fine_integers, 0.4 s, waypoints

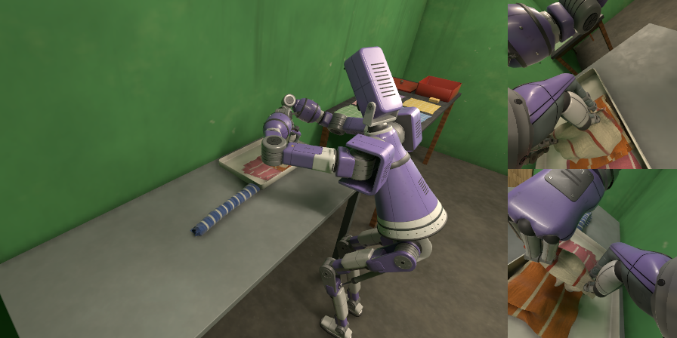R 601 -19 944, 0 10 -100, 2 100 10, 2, tips 17 34 125, 20 53 126, 2 49 126, -13 47 122. L 482 -18 944, 0 9 -100, 2 100 9, 0, tips 15 -33 124, 21 -47 125, 2 -47 125, -13 -47 122. Base. Camera -194 1142 1702, 51 -65 -56, -77 -64 5
60099,-1880,94375,340,31363,1518,215,1668,3370,12462,2018,5262,12623,170,4907,12593,-1286,4744,12201,48164,-1833,94389,-299,-31357,-1440,0,1480,-3305,12363,2087,-4733,12464,232,-4672,12518,-1269,-4663,12194,0,0,0

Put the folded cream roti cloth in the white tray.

60105,-5043,93154,343,31280,2270,0,1949,6788,10927,1930,3129,11585,532,3778,11939,-1282,4775,12155,48158,-4952,93141,-283,-31343,-2218,0,1869,-6435,10995,1805,-2909,11548,483,-3822,11997,-1268,-4758,12157,-22,5,-5
